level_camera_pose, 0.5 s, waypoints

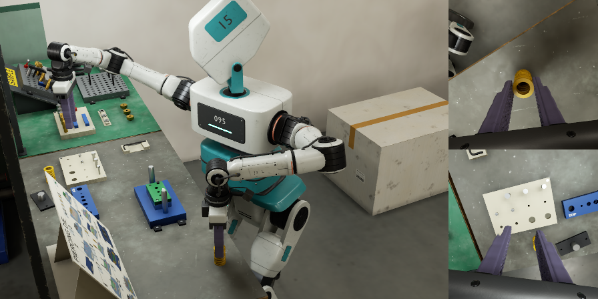R -554 934 1802, 0 100 0, -1 0 -100, 40. L -34 1091 1298, 0 100 0, -2 0 -100, 33. Base. Camera 1994, -1 51 86, 100 2 0
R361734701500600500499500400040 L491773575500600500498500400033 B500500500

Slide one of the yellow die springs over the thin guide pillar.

L485763583500600500498500400000
